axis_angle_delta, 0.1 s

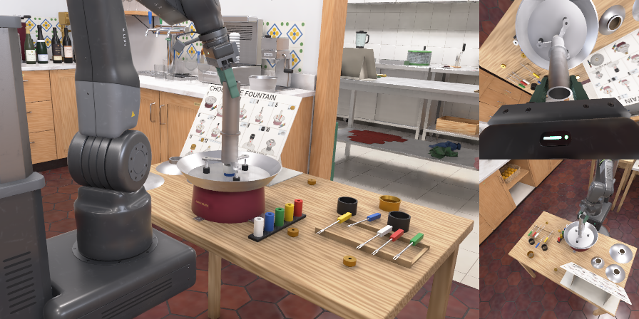R 426 32 1075, 29 -17 -94, 51 86 0, 44. Base. Camera -366 -697 1219, 72 63 -29, 67 -75 3

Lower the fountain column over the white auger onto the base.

position: 0.0 0.0 -0.1; rotation: -0.03 -0.10 -0.99 0.2; gripper: 3.3
base: 0.0 0.0 0.0
